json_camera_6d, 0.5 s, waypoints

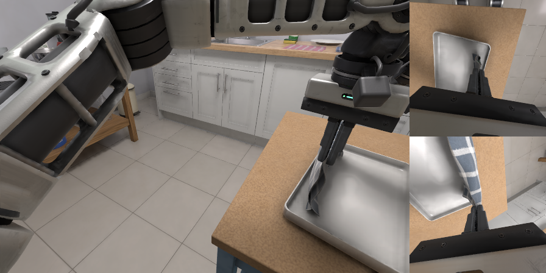R 339 -47 460, -8 55 83, -74 -59 32, 2. L 204 31 332, 0 85 52, -75 -35 56, 2. Base. Head 28 31. Camera 327, 0 -85 -52
{"right": {"position": [0.339, -0.047, 0.460], "rotation": [-0.668, 0.586, -0.458, -0.739, -0.594, 0.319], "gripper": 0.002}, "left": {"position": [0.204, 0.031, 0.332], "rotation": [-0.661, 0.390, -0.641, -0.750, -0.347, 0.563], "gripper": 0.002}, "base": [0.000, 0.000, 0.000], "head": [0.484, 0.548]}

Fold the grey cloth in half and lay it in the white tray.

{"right": {"position": [0.375, 0.014, 0.463], "rotation": [-0.671, 0.489, -0.557, -0.721, -0.604, 0.339], "gripper": 0.005}, "left": {"position": [0.238, 0.091, 0.334], "rotation": [-0.662, 0.390, -0.640, -0.750, -0.347, 0.564], "gripper": 0.000}, "base": [0.000, 0.000, 0.000], "head": [0.484, 0.549]}
